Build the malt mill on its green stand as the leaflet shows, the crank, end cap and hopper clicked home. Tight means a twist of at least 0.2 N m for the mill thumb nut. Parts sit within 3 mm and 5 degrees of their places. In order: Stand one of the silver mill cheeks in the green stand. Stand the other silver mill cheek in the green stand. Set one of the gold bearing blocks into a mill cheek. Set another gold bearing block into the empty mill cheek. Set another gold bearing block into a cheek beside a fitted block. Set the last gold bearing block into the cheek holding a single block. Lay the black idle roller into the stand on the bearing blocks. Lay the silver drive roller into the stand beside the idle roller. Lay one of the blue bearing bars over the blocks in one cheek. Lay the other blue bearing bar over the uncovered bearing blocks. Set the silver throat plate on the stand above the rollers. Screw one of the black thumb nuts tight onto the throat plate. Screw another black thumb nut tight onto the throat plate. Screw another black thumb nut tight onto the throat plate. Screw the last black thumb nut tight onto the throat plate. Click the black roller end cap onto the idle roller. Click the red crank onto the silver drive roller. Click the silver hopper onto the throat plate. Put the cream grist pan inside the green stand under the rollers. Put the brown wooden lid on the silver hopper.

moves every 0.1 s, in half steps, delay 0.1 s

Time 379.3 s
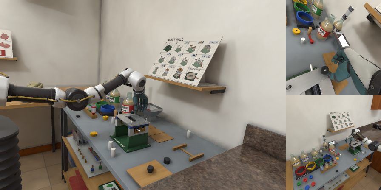C513 R497579502499600500524501597034t515523624i521572625m504572625r487573621l472575609e427554443

R475496475t500499500
R469496484
R466496492t500498500
R470496498
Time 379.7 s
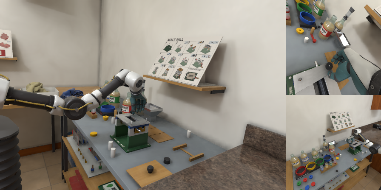C513 R493579499500600500524500597035t515522624i521572625m504572625r487573621l472575609e426561441

hold
hold
hold
Rt501504500i500495500m500496500r500496500l500496500
hold
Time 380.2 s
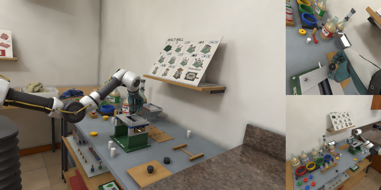C513 R490579499499600500524500597036t515522624i521572625m504572625r487573621l472575609e425564440

R498496500500502498500t500504500i500495500m500496500r500496500l500495500
R498496500500506498500t500503500i500495500m500496500r500496500l500495500
R496496502500516500500t500503500i500495500m500496500r500496500l500495500
R496496500500526500500t500503500i500495500m500496500r500496500l500494500
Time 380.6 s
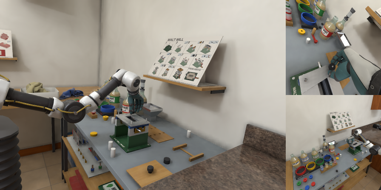C513 R491579499500600500526500597026t515526624i521567625m504567625r487568621l472569609e425565440

R496496500500534500500t500499500i500495500m500496500r500496500l500494500
R496496500500540498500i500499500m500496500r500496500l500494500
R498496500500542500500t500501500i500498499m499500500r500493500
R498496498500542500500t502518495i499490496m500496498
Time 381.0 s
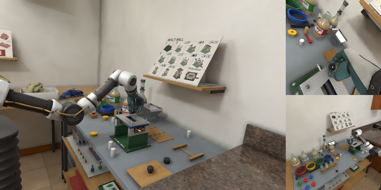C513 R490579499500600500549500587023t515526624i521563626m504563626r487563621l472561610e421570442

R498496496500540500500t504533488i499483494m500492496
R498496498500540498500i499483494
R498496498500540498500t505531488i499481493
R500496500500540500500t507534485i499479491m501491496
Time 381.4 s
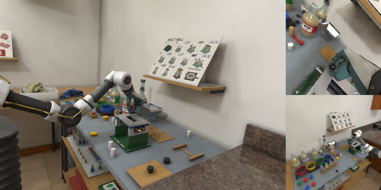C513 R490579499500600500571500571018t512530623i522563625m504563625r487558621l472560609e417572445

R500496500498542500500t509537482i498477490m501489495
R500496500498542500500t511539481i497476490
R500496500498542498500m500488495
R500496496500542498500t515539481
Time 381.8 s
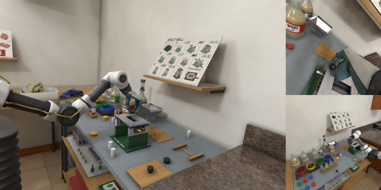C513 R490579499499600500586500552017t508531623i519562625m504563625r487558621l472560609e415572448

R500496494500542500500
R500496494498540500500t520540480i503477490
R500494494498534500500
R500494494498524500500
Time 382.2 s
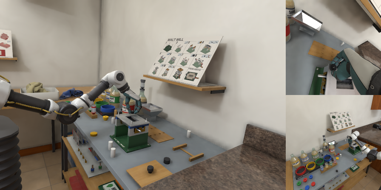C513 R490579500500600500597500525016t504531622i520560625m504563625r487558621l472560609e411571452

R498494496498518500500t522539480
R498494496498516500500
R500494496500516500500t523538480
R500494496500518500500t524539480i497478490
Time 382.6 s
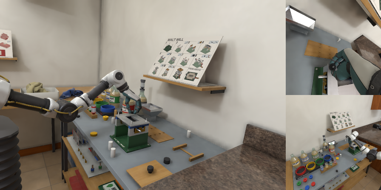C513 R490579499500600500599500513015t504532622i522560625m503563625r487558621l472560609e411570453

R500494496498526500500
R500496494498536500500
R499496490498542500500t511537480
R489492487498542500500t493506497i503484493m501491496
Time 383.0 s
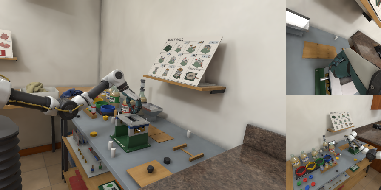C513 R492579501500600501600500499000t527558612i517556623m503561624r487558621l472560609e410567455

R485490487498532500500t491500501m501493497
R485492487498520500500
Rt491506498i499482493m501487496r500496500l500496500
R489494489498504502500t490507497i498481492
